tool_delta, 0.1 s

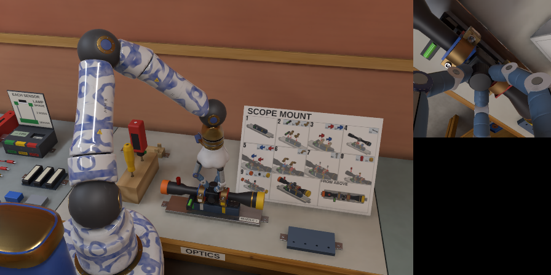R 0 799 898, 0 100 1, 100 0 -1, 21, tips 0 -21 146, 15 8 146, -16 8 146. Base. Camera 915, -2 57 82, 100 3 0

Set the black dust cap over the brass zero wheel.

R500499502500499560485t500510496i488492494m513493493 B500500500
